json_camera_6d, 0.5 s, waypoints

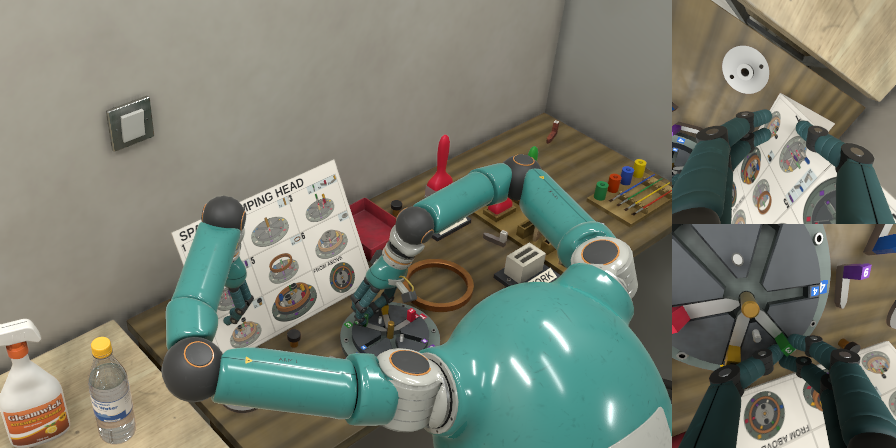R 59 180 1892, -38 76 53, -74 10 -67, 0, tips 0 -9 145, 12 12 147, -12 1 143. L -213 158 1738, -11 72 68, -92 -34 21, 26, tips 0 22 145, 12 -21 147, -12 -22 146. Base. Camera 2172, 2 -78 -63
{"right": {"position": [0.059, 0.180, 1.892], "rotation": [0.556, 0.648, -0.520, -0.739, 0.100, -0.666], "gripper": 0.000, "thumb": [0.000, -0.009, 0.145], "index": [0.012, 0.012, 0.147], "middle": [-0.012, 0.001, 0.143]}, "left": {"position": [-0.213, 0.158, 1.738], "rotation": [-0.387, 0.602, -0.699, -0.916, -0.340, 0.214], "gripper": 0.026, "thumb": [0.000, 0.022, 0.145], "index": [0.012, -0.021, 0.147], "middle": [-0.012, -0.022, 0.146]}, "base": [0.000, 0.000, 0.000]}

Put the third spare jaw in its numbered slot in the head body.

{"right": {"position": [0.059, 0.179, 1.891], "rotation": [0.557, 0.645, -0.523, -0.740, 0.100, -0.665], "gripper": 0.017, "thumb": [0.000, -0.019, 0.146], "index": [0.012, 0.022, 0.147], "middle": [-0.012, 0.015, 0.145]}, "left": {"position": [-0.213, 0.158, 1.738], "rotation": [-0.386, 0.603, -0.698, -0.916, -0.340, 0.213], "gripper": 0.026, "thumb": [0.000, 0.023, 0.145], "index": [0.012, -0.021, 0.147], "middle": [-0.012, -0.022, 0.146]}, "base": [0.000, 0.000, 0.000]}
